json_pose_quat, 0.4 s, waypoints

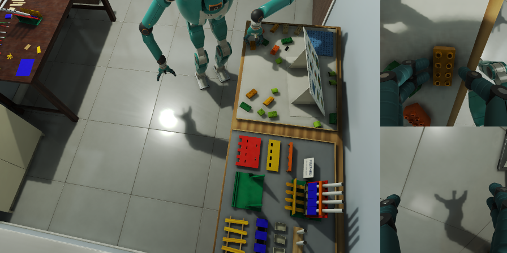R 73 -418 340, 0 -1 -100, 1 100 -1, 126, tips 0 -75 146, 12 74 147, -12 74 147. L 391 165 818, 0 0 -100, -38 -93 0, 42, tips 0 30 146, 12 -29 147, -12 -29 147. Base. Camera 1468 -487 2304, -41 5 -91, 33 94 -10
{"right": {"position": [0.073, -0.418, 0.340], "rotation": [0.000, 0.003, 1.000, -0.003], "gripper": 0.126, "thumb": [0.000, -0.075, 0.146], "index": [0.012, 0.074, 0.147], "middle": [-0.012, 0.074, 0.147]}, "left": {"position": [0.391, 0.165, 0.818], "rotation": [0.001, -0.981, 0.193, 0.002], "gripper": 0.042, "thumb": [0.000, 0.030, 0.146], "index": [0.012, -0.029, 0.147], "middle": [-0.012, -0.029, 0.147]}, "base": [0.000, 0.000, 0.000]}

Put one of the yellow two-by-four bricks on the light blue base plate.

{"right": {"position": [0.073, -0.418, 0.341], "rotation": [0.000, 0.000, 1.000, 0.000]}, "left": {"position": [0.391, 0.165, 0.806], "rotation": [-0.002, -0.982, 0.191, -0.002]}}
